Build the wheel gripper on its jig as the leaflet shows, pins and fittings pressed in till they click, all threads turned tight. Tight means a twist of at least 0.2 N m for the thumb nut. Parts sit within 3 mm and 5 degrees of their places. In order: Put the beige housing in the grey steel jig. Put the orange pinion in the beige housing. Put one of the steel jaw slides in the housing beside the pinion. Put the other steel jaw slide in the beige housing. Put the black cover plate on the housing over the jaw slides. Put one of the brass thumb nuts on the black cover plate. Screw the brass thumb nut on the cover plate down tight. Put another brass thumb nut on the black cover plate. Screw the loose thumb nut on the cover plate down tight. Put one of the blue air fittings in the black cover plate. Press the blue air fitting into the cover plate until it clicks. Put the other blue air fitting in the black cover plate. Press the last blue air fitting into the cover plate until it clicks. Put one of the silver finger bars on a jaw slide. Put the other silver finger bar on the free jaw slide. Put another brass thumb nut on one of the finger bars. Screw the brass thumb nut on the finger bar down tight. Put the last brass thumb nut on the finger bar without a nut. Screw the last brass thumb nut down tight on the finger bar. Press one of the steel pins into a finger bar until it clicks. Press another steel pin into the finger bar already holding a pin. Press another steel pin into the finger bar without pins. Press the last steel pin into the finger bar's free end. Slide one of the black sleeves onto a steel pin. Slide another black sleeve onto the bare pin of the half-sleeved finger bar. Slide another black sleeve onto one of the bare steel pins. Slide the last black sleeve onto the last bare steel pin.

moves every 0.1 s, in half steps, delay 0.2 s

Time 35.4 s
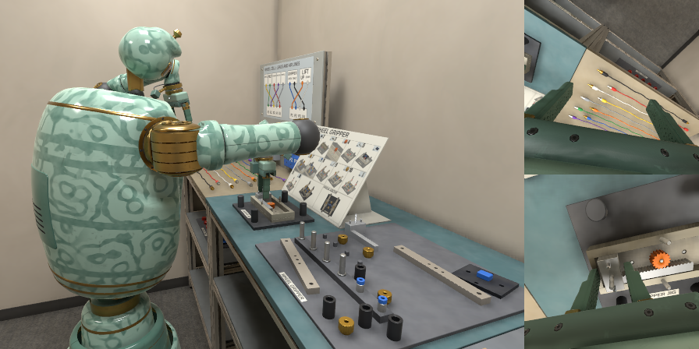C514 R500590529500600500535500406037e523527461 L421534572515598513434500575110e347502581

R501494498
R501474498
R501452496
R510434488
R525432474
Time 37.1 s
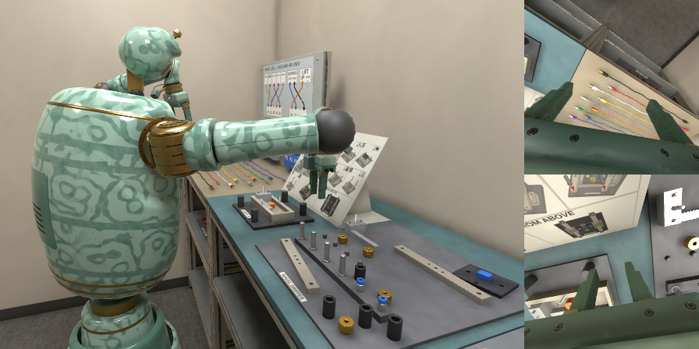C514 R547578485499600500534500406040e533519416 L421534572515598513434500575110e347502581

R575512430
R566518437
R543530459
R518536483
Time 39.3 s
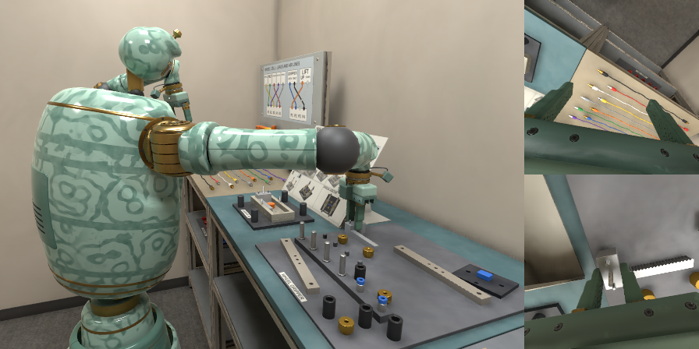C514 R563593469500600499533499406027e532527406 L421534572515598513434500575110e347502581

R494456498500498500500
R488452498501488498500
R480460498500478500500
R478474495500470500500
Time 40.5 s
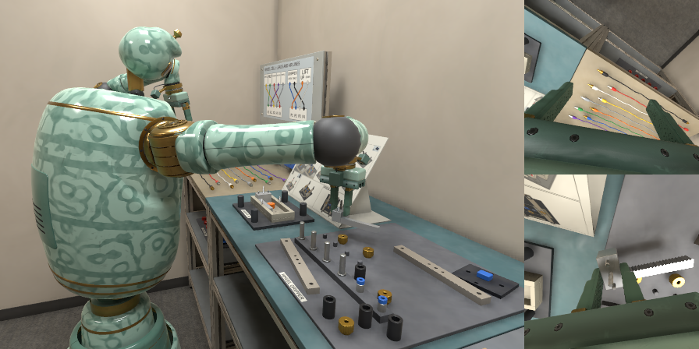C514 R551582468500600500579500439027e530521399 L422534572515598513434500575110e347502581

R470492497500462500500
R472492497500464500500
R472492495500464500500
R472492497500462500500e496488492
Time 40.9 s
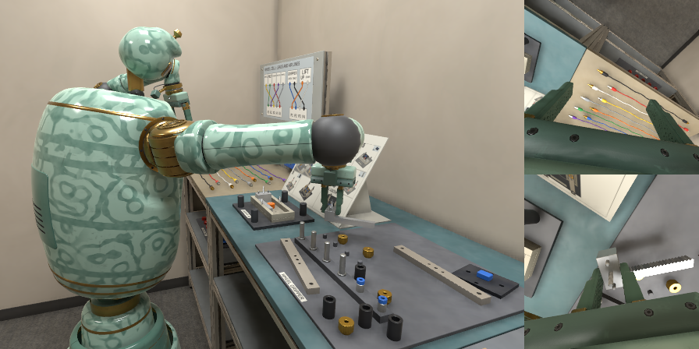C514 R544581467500600500594500467027e529521397 L421534572515598513434500575110e347502581

R473492500498462499500
R474490502498464499500
R474492502500464500500
R476492503500462500500
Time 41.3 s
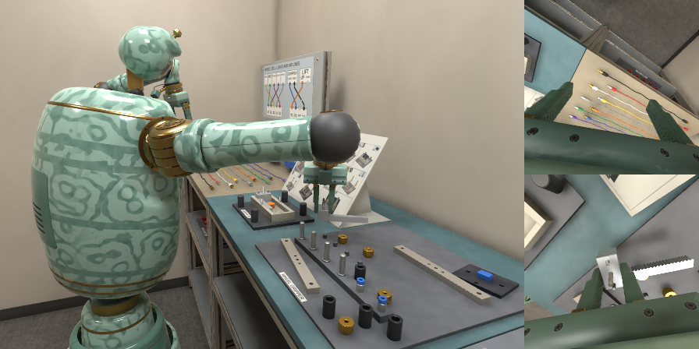C514 R539581467500600500600500491027e528519396 L421534572515598513434500575110e347502581

R476492503500462500500
R475490507500464500500
R477492507500464500500
R479492508500462500500
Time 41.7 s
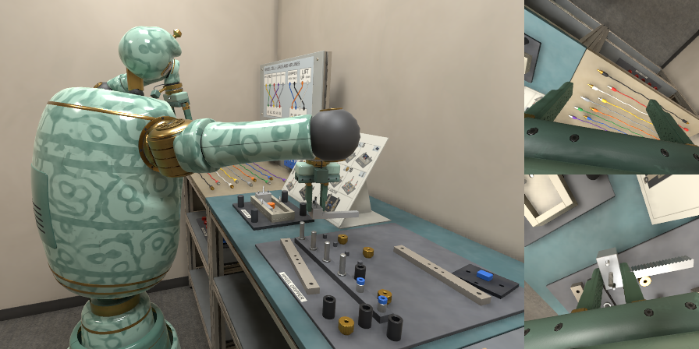C514 R534580468499600500598501519027e528518397 L421534572515598513434500575110e347502581

R478492510500462500500
R477492512501464498500
R479492512501464498500
R481492515500462500500
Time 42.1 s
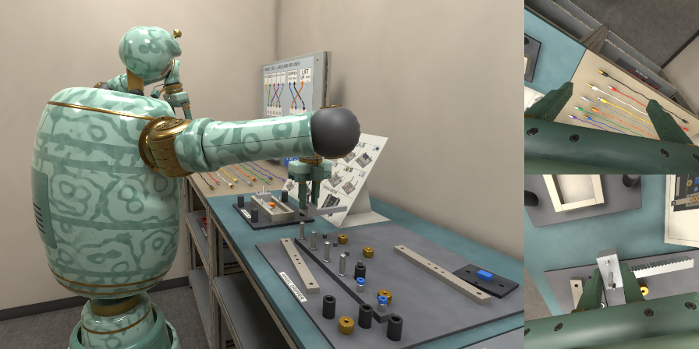C514 R529579471500600500589500546027e529517399 L421534572515598513434500575110e347502581

R482492515500462500500
R482490517501464498500
R482490517501464498500
R483492520500462500500
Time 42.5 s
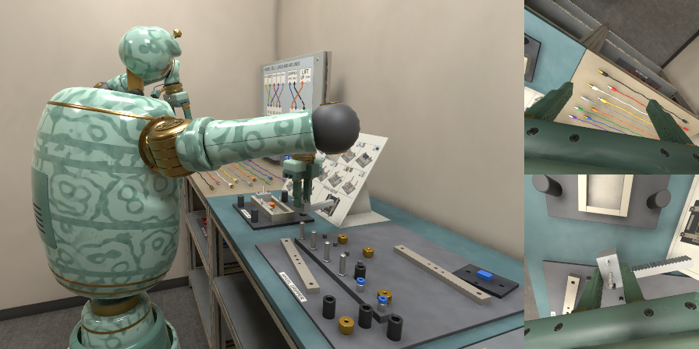C514 R526578474500600500573500569027e530515402 L422534572515598513434500575110e347502581

R483492520500462500500e503486524
R484492522500464500500e502484526
R484492522501464498500e502490526
R486492525503462499500e502490528
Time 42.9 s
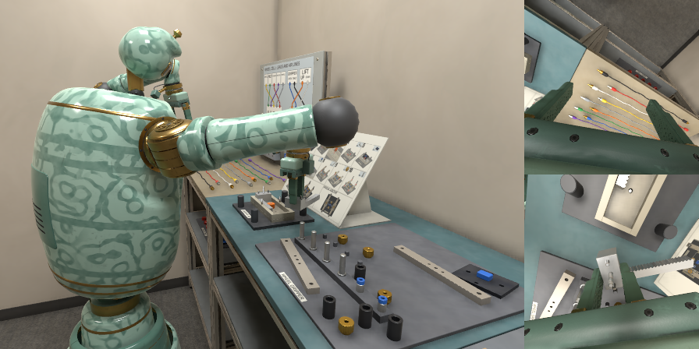C514 R522577479500600499550501586027e530513408 L422534572515598513434500575110e347502581

R486492525502462501500e500486525
R488492525500464500500e502490528
R486492525500464500500e501492530
R486492525500464500500e500490525
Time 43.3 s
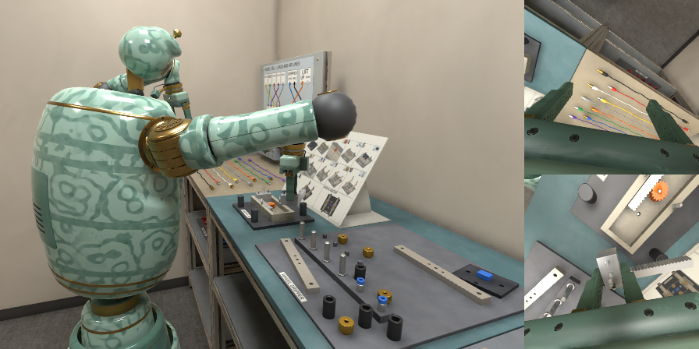C514 R519576484500600500524500597027e531511414 L421534572515598513434500575110e347502581

R486490525503462499500
R484492522503462499500
R487494521500462500500
R489496520500464500500
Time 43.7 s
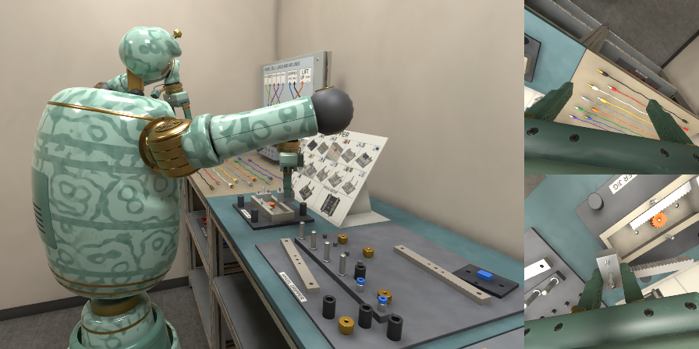C514 R516575490500600500496500600027e531509420 L421534572515598513434500575110e347502581

R489502520502464501500
R488510519502470501500
R490516518500478500500
R494510511501488498500
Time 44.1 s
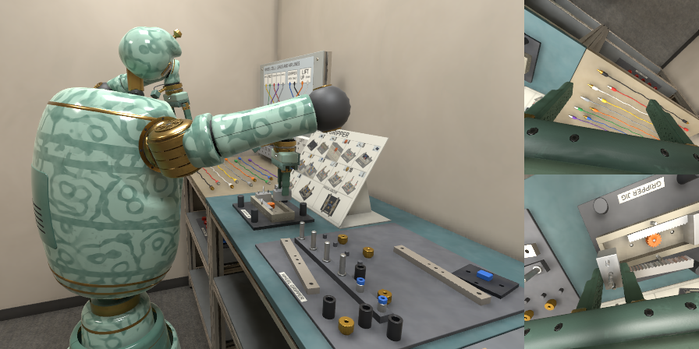C514 R514576494499600500470500595027e531509425 L421534572515598513434500575110e347502581

hold
R499496497
hold
hold
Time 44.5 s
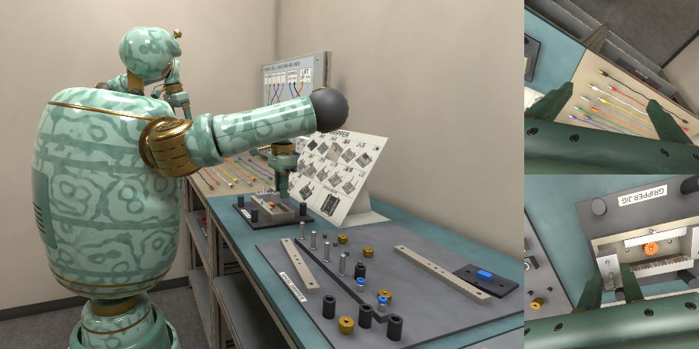C514 R513578496500600500465500594027e531509427 L421534572515598513434500575110e347502581

hold
R497516501
R497532503
R497526501
hold
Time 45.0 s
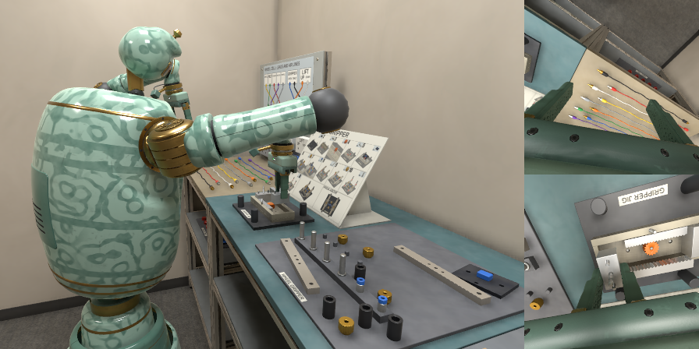C514 R513581496500600500465500594027e531511428 L421534572515598513434500575110e347502581

hold
hold
R498496499501500503500
R498500499
